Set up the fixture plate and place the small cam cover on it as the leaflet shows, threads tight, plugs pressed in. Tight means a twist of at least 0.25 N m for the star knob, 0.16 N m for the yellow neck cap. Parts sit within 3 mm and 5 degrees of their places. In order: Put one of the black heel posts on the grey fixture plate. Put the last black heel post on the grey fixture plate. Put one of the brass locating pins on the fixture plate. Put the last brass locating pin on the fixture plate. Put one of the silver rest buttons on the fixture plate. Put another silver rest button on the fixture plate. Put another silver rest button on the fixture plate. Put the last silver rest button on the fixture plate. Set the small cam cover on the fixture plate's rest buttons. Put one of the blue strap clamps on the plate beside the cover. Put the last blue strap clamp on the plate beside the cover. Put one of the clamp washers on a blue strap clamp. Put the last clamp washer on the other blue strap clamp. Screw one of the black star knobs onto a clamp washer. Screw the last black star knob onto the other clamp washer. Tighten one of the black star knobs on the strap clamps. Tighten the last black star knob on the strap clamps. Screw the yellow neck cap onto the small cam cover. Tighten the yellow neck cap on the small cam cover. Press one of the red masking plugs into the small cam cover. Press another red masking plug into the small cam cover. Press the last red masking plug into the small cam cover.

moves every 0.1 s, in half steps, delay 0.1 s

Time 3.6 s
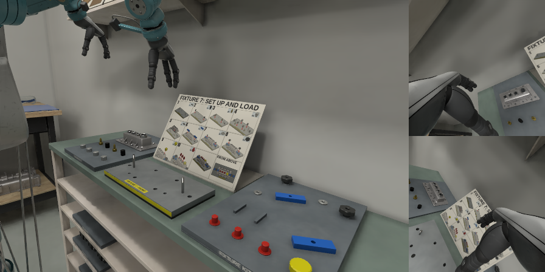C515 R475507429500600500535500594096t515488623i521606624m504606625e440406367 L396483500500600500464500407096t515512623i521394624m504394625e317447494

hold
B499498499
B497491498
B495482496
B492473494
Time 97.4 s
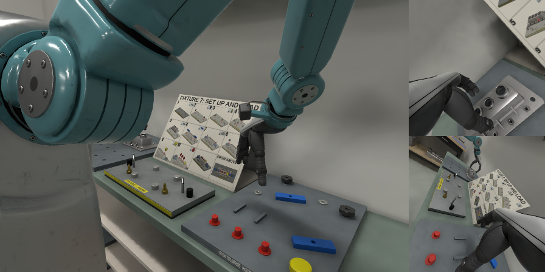C515 R534548374500600500478500598096t515488623i521606624m504606625e529449304 L428564522500600500433500426067t515494625i521412626m504412625e371519445

L501510498500498500500
L502520501
L502524501
L500524500
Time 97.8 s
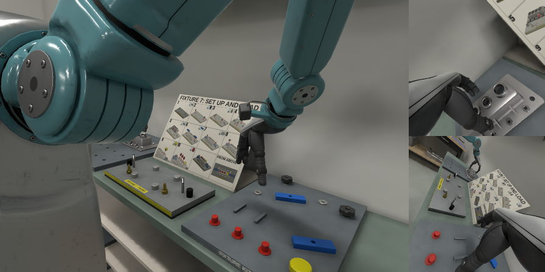C515 R534548374500600500478500598096t515488623i521606624m504606625e530449304 L428566522500600500433500425067t515494625i521412626m504412625e371520445

L498524499
L500524500
hold
L500504500
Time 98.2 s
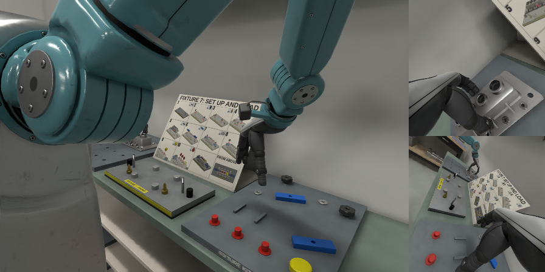C515 R534548374500600500478500598096t515488623i521606624m504606625e530449304 L428571522500600500433500425067t515494625i521412626m504412625e372523445

L500500500
hold
Lt500499500i500502500m500503500
Lt500497500i500504500m500505500
Li500504500m500505500
Lt500497500i500504500m500505500
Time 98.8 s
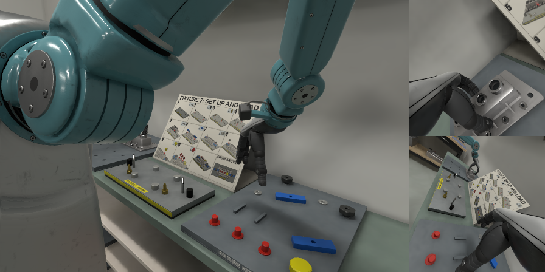C515 R534548374500600500478500598096t515488623i521606624m504606625e530449304 L428571522500600500433500425061t515492625i521416626m504416625e372523445

Lt500497500i500505500m500505500
Li500505500m499500500
Lt500497500i500501500m500499500
Lt500497500i500499500
Lt500496500
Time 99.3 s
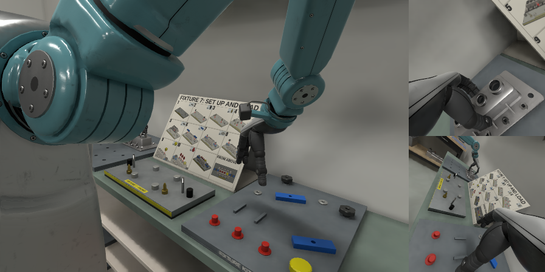C515 R534548374500600500478500598096t515488623i521606624m504606625e530449304 L428571522500600500433500425055t515487625i521418626m504417625e372523445

Lt500496500
Lt500501500
Lt500492499i500506500m500503500
Lt501483497i500512499m500506499
Lt502476495i499516497m500508498
Li499515498
L500498500t501476495i499517497m500510498
L500492500
L499482497
L494464478
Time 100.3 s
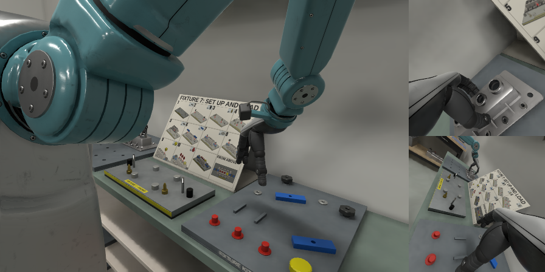C515 R534548374500600500478500598096t515488623i521606624m504606625e530449304 L428571521500600499433499425050t515485624i521420625m504419625e371522445

L490448453
L496444431e426488492
L510448418e438484492
L524454415
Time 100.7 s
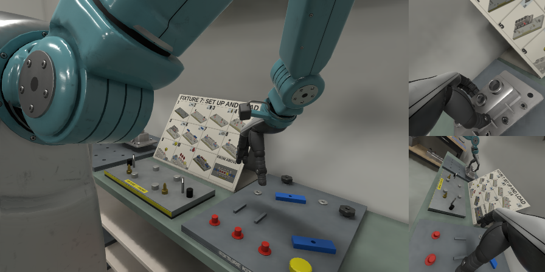C515 R534548374500600500478500598096t515488623i521606624m504606625e529449304 L427563513500600500433500425050t515485624i521420625m504419625e360521444

L529460413
L534466413
L538470414
L541472413
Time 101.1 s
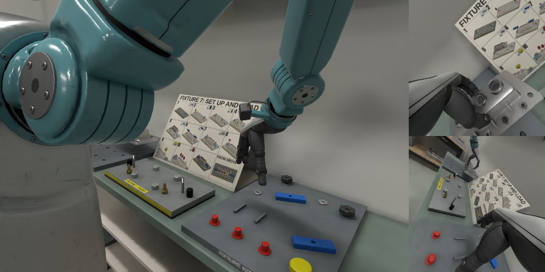C515 R534548374500600500478500598096t515488623i521606624m504606625e529449304 L433555492500600500433500425050t515485624i521420625m504419625e353520442

L543474414
L544478415
L544482415
L546484416e536496509
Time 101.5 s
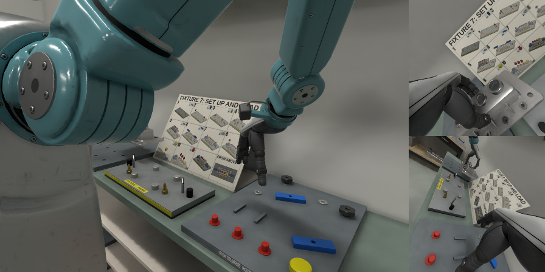C515 R534548374500600500478500598096t515488623i521606624m504606625e529449304 L441551476500600500434500425050t515485624i521420625m504419625e355520443

L546484416500500500500e542496511
L548488417e550500510
L548494417e558504508
L550496418e564504505
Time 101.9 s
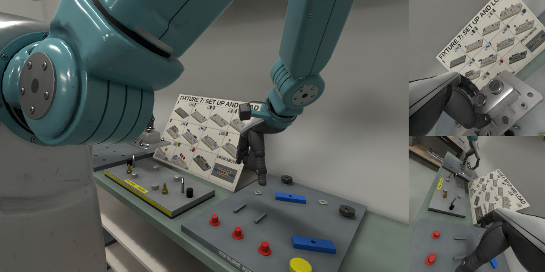C515 R534548374500600500478500598096t515488623i521606624m504606625e529449304 L451549457500600500434501425050t515485624i521420625m504419625e364520445

L551500416e571508501
L550506418e573508498
L548516421e573512494
L545526429e566518490
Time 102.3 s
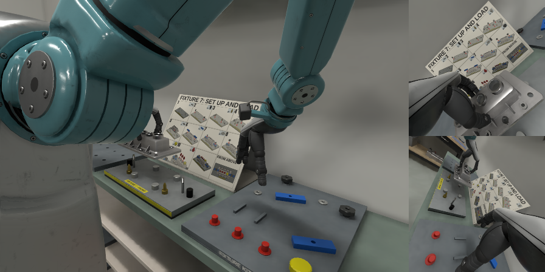C515 R534548374500600500478500598096t515488623i521606624m504606625e529449304 L462550440500600500434500425050t515485624i521420625m504419625e378522445

L538538439e555524485
L524538463e532522488
L510530483e511518493
L503514495e502508497
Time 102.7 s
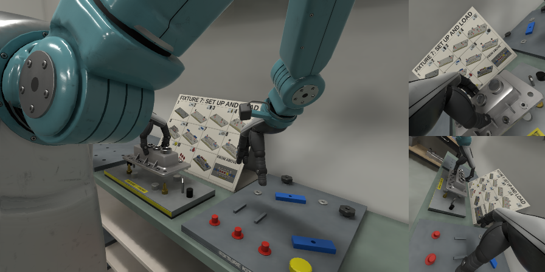C515 R534548374500600500478500598096t515488623i521606624m504606625e529449304 L470558427500600500434500425050t515485624i521420625m504419625e390526442

Le500502500
hold
L498496499
hold
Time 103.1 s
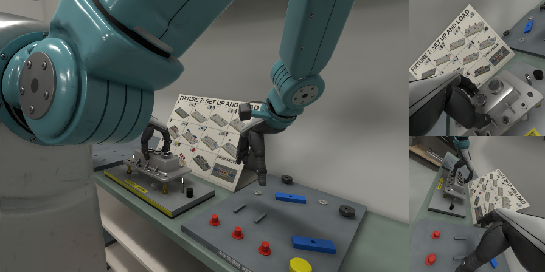C515 R534548374500600500478500598096t515488623i521606624m504606625e529449304 L470560426500600500434500425050t515485624i521420625m504419625e390528442

hold
L500496500
L500496500500498500500
hold
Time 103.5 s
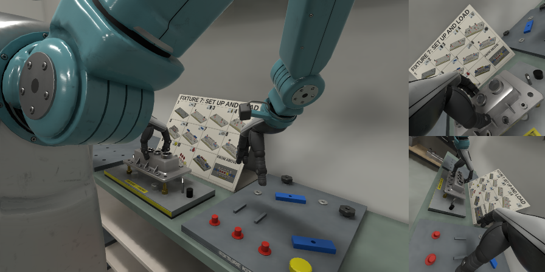C515 R534548374500600500478500598096t515488623i521606624m504606625e529449304 L470560426500600500434500425050t515485624i521420625m504419625e390528442

hold
hold
L501500498499502502500
L499502497499504502500
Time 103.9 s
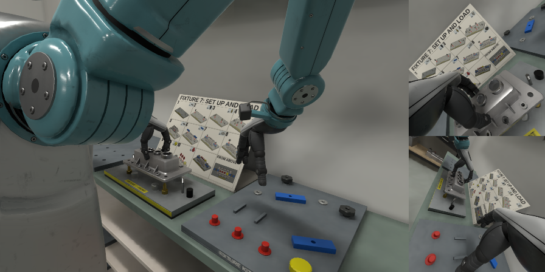C515 R534548374500600500478500598096t515488623i521606624m504606625e529449304 L470560426500600500434500425050t515485624i521420625m504419625e390528442

L499504497
L500506500
L500506500
L500506500
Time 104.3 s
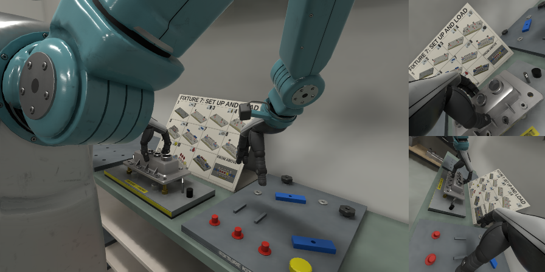C515 R534548374500600500478500598096t515488623i521606624m504606625e529449304 L470562426499600500433499426050t515485624i521420625m504419625e390529441

L500506500
L500508500
L498508499
L498506499
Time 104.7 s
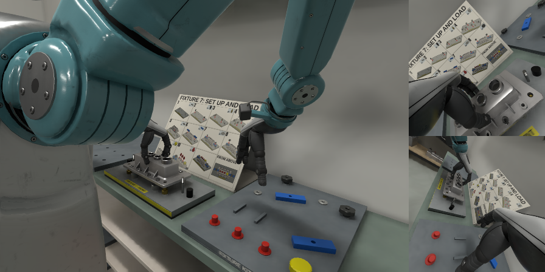C515 R534548374500600500478500598096t515488623i521606624m504606625e529449304 L470564426499600500433499426050t515485624i521420625m504419625e389530441

L500506500
L500506500
hold
hold
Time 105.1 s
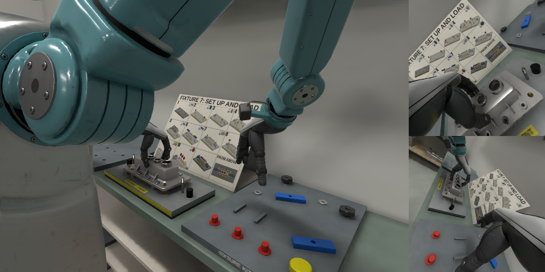C515 R534548374500600500478500598096t515488623i521606624m504606625e529449304 L470566426499600500433499426050t515485624i521420625m504419625e389531441

R500476500500498500500
R500448500e471476483
R500426500e461472471
R498420499e460476465
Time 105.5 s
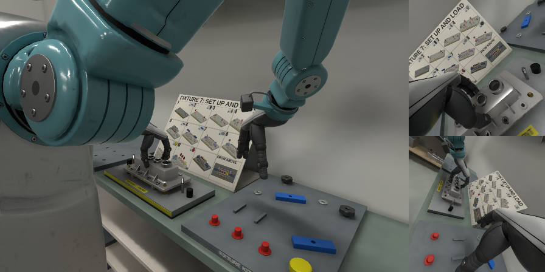C515 R534543374500600500477500597096t515488623i521606624m504606625e526446302 L470566426500600500433499426050t515485624i521420625m504419625e389531441

R498434499e470486469
R500456500e483494477
R501478498e494498490
Re499498497
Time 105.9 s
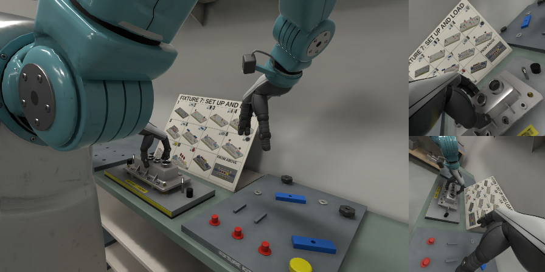C515 R534529374500600500478500597096t515488623i521606624m504606625e519443295 L470566426499600500433499426050t515485624i521420625m504419625e389531441

R500500500
hold
hold
hold
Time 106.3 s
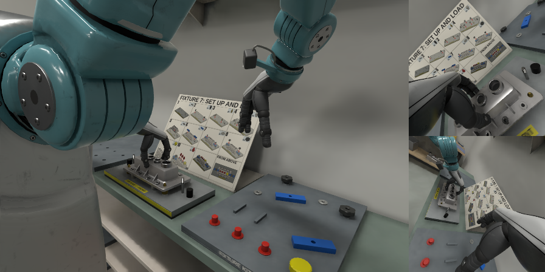C515 R534528374500600500477500597096t515488623i521606624m504606625e519442295 L470566426499600500433499426050t515485624i521420625m504419625e388531441

R501498503
R501496510505502499500
R501488522516502500500
R503478534526504499500e517520478
R510468547536508498500e522524474
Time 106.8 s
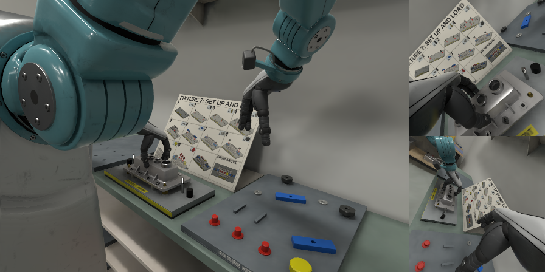C515 R534527378500600508479492597096t515488623i521606624m504606625e522445293 L470566426500600500433499426050t515485624i521420625m504419625e389531441

R515458555542512494500e528534468
R524450555547518495500e535544463
R534444549547524495500e540556458
R544442539542532494500e543566458
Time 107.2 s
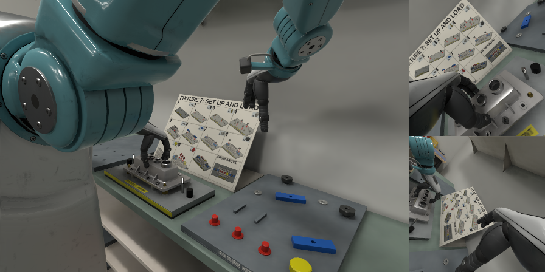C515 R538518389505594534486467593096t515488623i521606624m504606625e526450288 L470566426500600500433499426050t515485624i521420625m504419625e389531441

R551450524537538496500e545574459
R550468506524540498500e545584461
R546482492512540503500e545592466
R535506476498536508500e541596477
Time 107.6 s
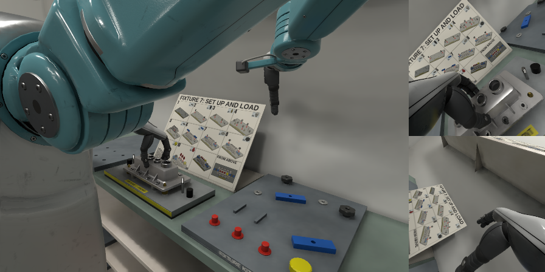C515 R548507396520582554508443582096t515488623i521606624m504606625e535465279 L470566426500600500433499426050t515485624i521420625m504419625e389531441

R516528468486528513500e537596484
R495542460475516516500e533598496
R475552456465504517500e528592504
R455554453460490516500e523586513
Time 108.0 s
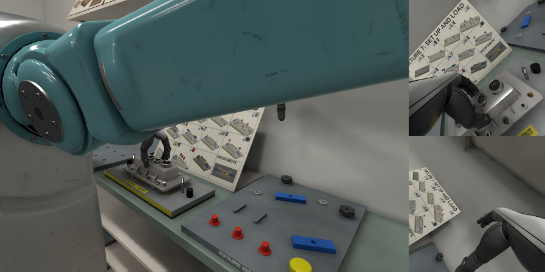C515 R551514388521590539531456584096t515488623i521606624m504606625e545491276 L470566426500600500433499426050t515485624i521420625m504419625e389531441

R441550450460480516500e519582515
R437544450462472513500e513570521
R438536451466466511500e509560517
R444528454473464507500e504548521
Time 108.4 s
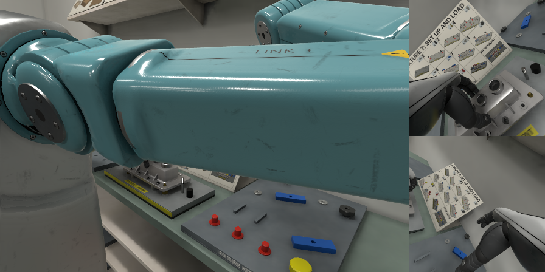C515 R540523378508598518522481596096t515488623i521606624m504606625e548505279 L470566426500600500433500426050t515485624i521420625m504419625e388531441

R452520459478468506500e503540515
R463512467484474504500e503528515
R478508478489482503500e501518510
R490504490493490500500e502508504
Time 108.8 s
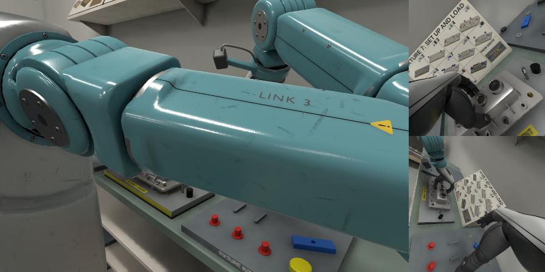C515 R528528369500600502497498600096t515488623i521606624m504606625e549516283 L470566426500600500433499426050t515485624i521420625m504419625e389531441

R496502495
hold
R501500498
hold
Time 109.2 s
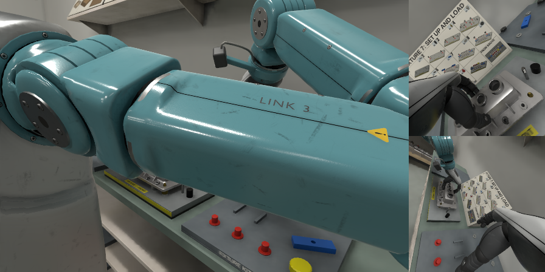C515 R527528367500600500494500600096t515488623i521606624m504606625e549516284 L470566426499600500433499426050t515485624i521420625m504419625e389531441

hold
Ri498500500m500487500
Ri496500500m500461491
Ri495500500m501444468
Rm502456454
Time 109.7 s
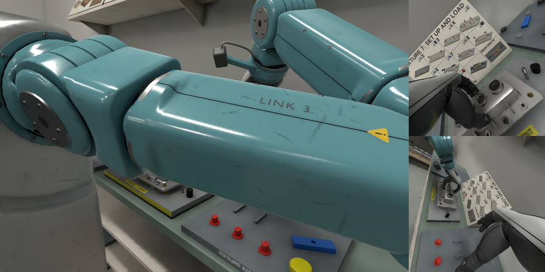C515 R528528367500600500494500600082t515488623i517606624m504564613e549516284 L470566426499600500433499426050t515485624i521420625m504419625e389531441

Ri498500500m502479461
Rm501495481
Rm500499494
hold
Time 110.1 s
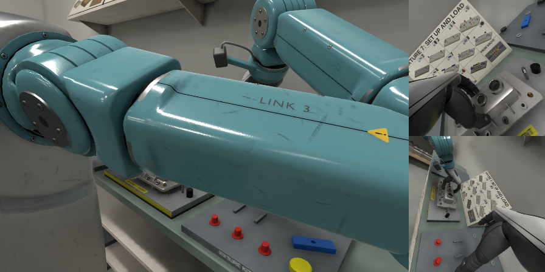C515 R528528367500600500494500600072t515488623i515605624m506544575e549516284 L470566426499600500433499426050t515485624i521420625m504419625e389531441

R507502504500502500500t500504501i500496501m500500499 L500502500t500485498i500510499m500505499
R525506512501504503500t500510502i500490502 L500502500499498502500t500497500i500502500m500501500
R543514525500506504500t500512501i500489501 L500500500499496502500t500501500i500499500m500499500
R560530537500508507500t500513500i500487500 Lt500501500i500499500m500499500
R569540544500510507500t500510500i500489500 Lt500501500i500498500m500498500
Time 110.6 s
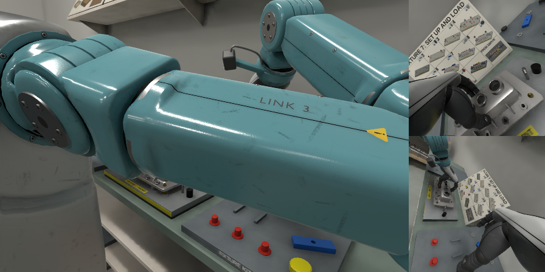C515 R532530370498600500497500600057t515497625i516596626m506544574e549516284 L470566426499600499434499425053t515487625i521419625m504418625e389531441

R569552549500510507500t500511500i500488500 Lt500502500i500497500m500497500
R566558550502512508500t500512500i500488500 L500496500t501507500i500494500m500494500
R562564549502512508500t500511500i500489500 L500486500t501506500i500496500m500496500
R559568550500512507500t500509500i500495500 L497468501500504500500m500499500
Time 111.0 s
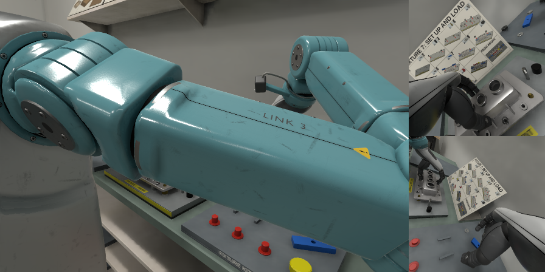C515 R549542381491600500506500600032t515513625i516578625m506544574e549526293 L470566426499600499434499425063t515492625i521414625m504413625e390531441

R556572551500512507500t500499500i500498500 L490448506500514500500t500501500e487464515
R554574550502512508500t500508498i500489498m500500498 L476434518500522500500
R551576548503512506500t500502500i500498500m500500501 L454426531500528500500
R546574545501512505500t500508499i500494499m500500499 L437430542500532500500
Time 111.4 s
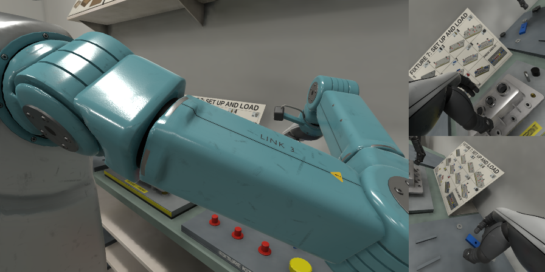C515 R559556390485599501513501599024t515518624i516572625m506543574e548533300 L467556428499600500428499431066t515494625i521413625m504413625e386525443

R541568542501510505500t500499501i500504501m500500501 L427442550500532500500
R534558538502510504500 L420454555500532500500t500499500
R523544527502508504500t500497500 L416460558500532500500
R513526514 L415466559498532499500
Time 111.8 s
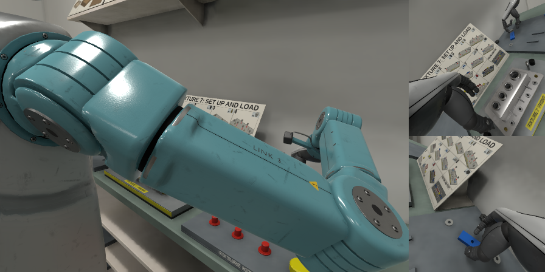C515 R568571399480598504521501598021t515522625i516572625m506543574e546539310 L452543438499600501413500450065t515494625i521413625m504413625e364518445

R506510506 L415474559498532499500
L412478560500534500500
L411482562500534500500
L411486562500532500500
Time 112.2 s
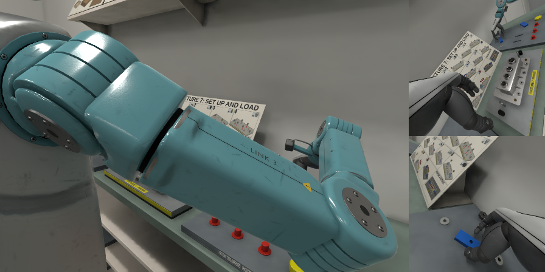C515 R570574401479598505522500598023t515520624i516573626m506543574e545541312 L434537451500600500404500473065t515493625i521413625m504413625e343514439

L411490562500532500500e455484474
L413494558501532503500
L420498555502530501500
L431504548500526500500
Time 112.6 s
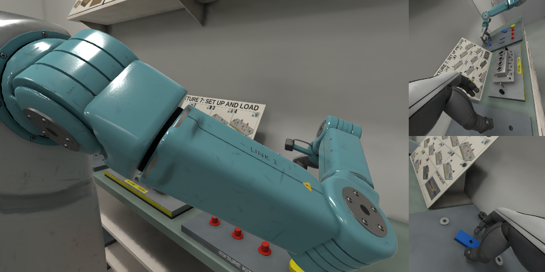C515 R570574401480598505522500597023t515520624i516573626m506543574e545541312 L412534466500600500400500499065t515493625i521413625m504413625e332512433

L452508535500520500500
L473510519501512503500
L489506507
hold
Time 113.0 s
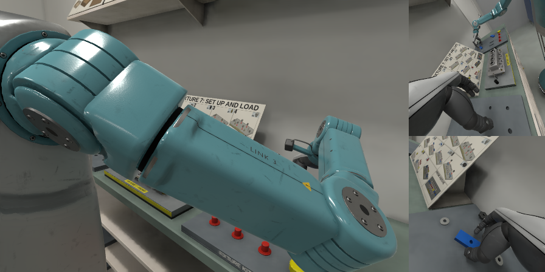C515 R570574401480598505522500597023t515520624i516573626m506543574e545541312 L404536472501600500401501511065t515493625i521413625m504413625e331512433

hold
hold
hold
R502510504
R503520506
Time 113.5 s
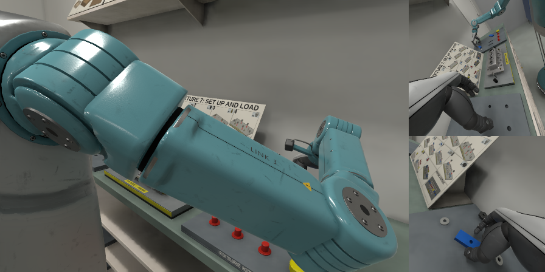C515 R570574401480598505522500597023t515520624i516573626m506543574e545541312 L403536472500600500401500511065t515493625i521413625m504413625e331512433

R501524505
R501522503
R500514500
hold
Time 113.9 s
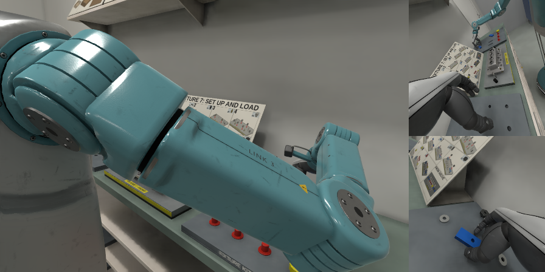C515 R570578402479598505522500597023t515520624i516573626m506543574e544542313 L403536473500600500401500511065t515493625i521413625m504413625e331512433

hold
hold
Rt500505500i500494500
hold
Rt500505500i500494499
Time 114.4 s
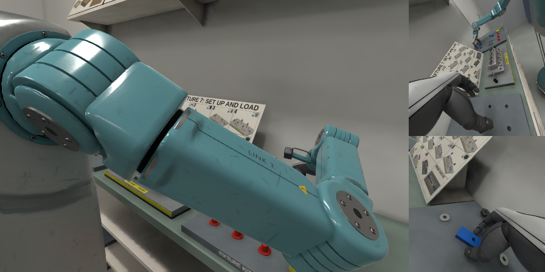C515 R570579402479598505522500597017t515524624i516569626m506543574e544542313 L403536472500600500401500511065t515493625i521413625m504413625e331512433

Rt500504500i500494499
Rt500503500
Rt500503500i500501500
Ri500498499
Rt501508498i501492498m500500498
Rt501513496i502486496m500500497
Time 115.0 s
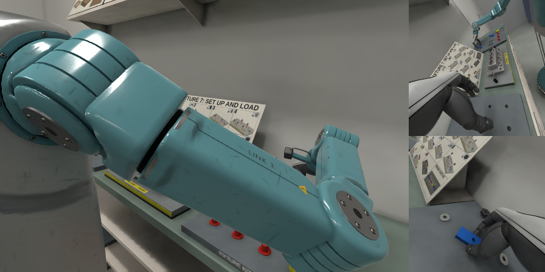C515 R570579402480598505522500597011t516528624i516565625m506543573e544542313 L403536472500600500401500511065t515493625i521413625m504413625e331512433

Rt501514496i502486496m500500497
Rt501514496i502486496m500500497
Rm500500497
Ri501486496m500500497
Rm500500497
hold
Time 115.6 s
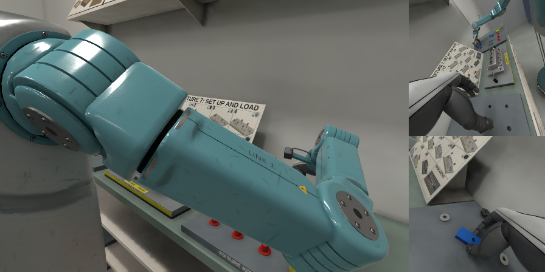C515 R570579402479598505522500597010t516528624i516564625m506544568e544542313 L403536472500600500401500511065t515493625i521413625m504413625e331512433

R500496500m500500497
R500488500
R491470504500502500500m500500497
R476448509500504500500 L500500500
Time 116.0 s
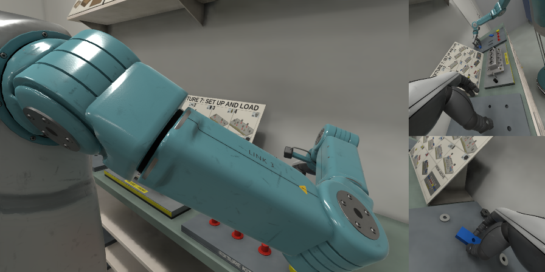C515 R570578402479598505522500598010t515528624i515564625m506544565e544542313 L403536473500600500401500511065t515493625i521413625m504413625e331512433

R453436517500508500500
R428438525500510500500m500501499
R410448531500512500500
R401454535502512501500
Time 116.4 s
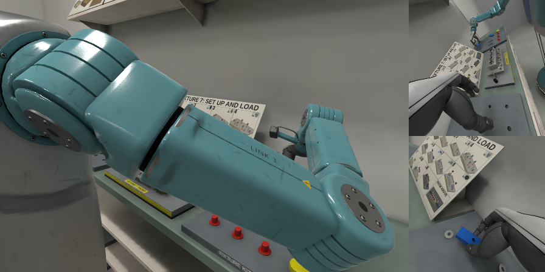C515 R558565407480598506528500596011t515528624i515564625m506544563e545540315 L403536472500600500401500511065t515493625i521413625m504413625e332512433

R401462535502512501500
R398466536499512502500
R397470538499510502500
R397474538500510500500
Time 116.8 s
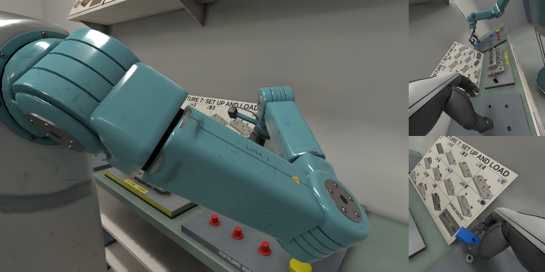C515 R539558414481598508536500593011t515528624i515564625m506545563e543542321 L403536472500600500401500511065t515493625i521413625m504413625e332512433

R397478535500512500500
R396480537499512502500
R396482537499510502500
R396484537500510500500
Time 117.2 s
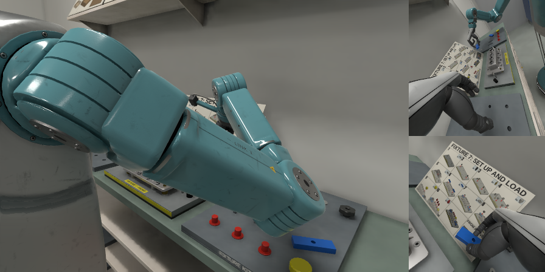C515 R517553422481598509544500590011t515528624i515564625m506545563e537544337 L403536472500600500401500511065t515493625i521413625m504413625e332512433

R396488537500512500500
R393490538502512501500
R393494538502512501500
R395496539500510500500e447472571
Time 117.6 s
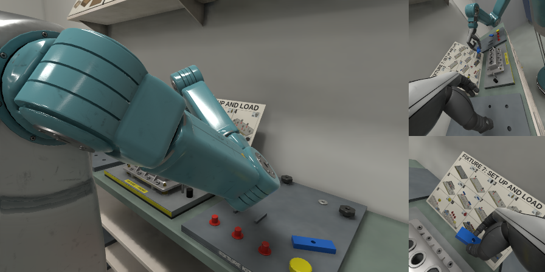C515 R494551430482598511552500586011t515528624i515564625m506545563e525545354 L403536473500600500401500511065t515493625i521413625m504413625e332512433

R394500536500510500500e460448569
R396504537500512500500e458440566
R396510537500512500500e447442560
R397516535500512500500e439442555
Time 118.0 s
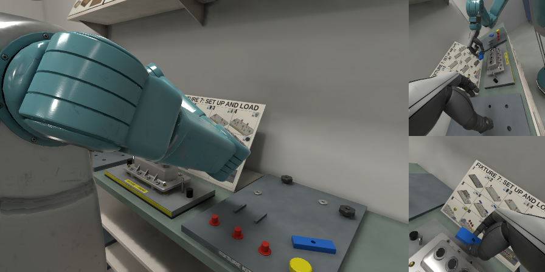C515 R468551440483598512560500580011t515528624i515564625m506545563e511533373 L403536473500600500401500511065t515493625i521413625m504413625e332512433

R405528533502510501500e438448547
R417544528502510501500e442456536
R441548522501508503500t500514496e454468524
R468540512501506503500e474480513
